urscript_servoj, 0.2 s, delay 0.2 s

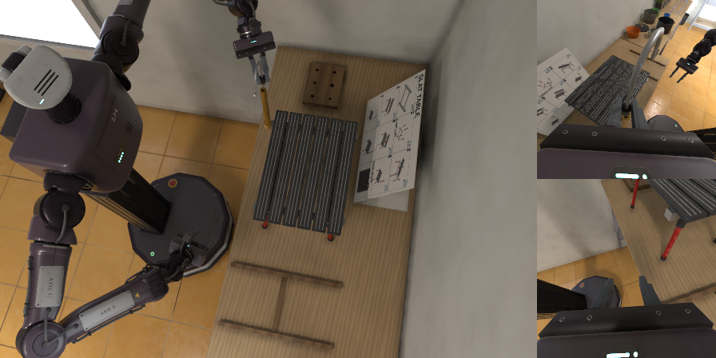R joints 48 82 -91 124 -23 6 -139, 336 -156 164, 18 69 -71, 97 -25 0, 44. L joints 51 92 -33 116 -60 34 -110, 466 268 465, 36 -67 -65, -88 -47 0, 16. Torso joints 882. Base. Camera 684 -366 1541, -12 30 -95, 98 20 -6
servoj([0.8326, 1.4388, -1.5816, 2.1696, -0.4070, 0.1028, -2.4214]) # right
rq_move(153) # right
servoj([0.8905, 1.5993, -0.5738, 2.0298, -1.0439, 0.5948, -1.9195]) # left
rq_move(219) # left
set_torso([0.882])
set_base([0.000, 0.000, 0.0000])

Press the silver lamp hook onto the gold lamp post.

servoj([0.8908, 1.5904, -0.5702, 2.0276, -1.0571, 0.6021, -1.9340]) # left
rq_move(254) # left
set_base([0.000, 0.000, 0.0002])
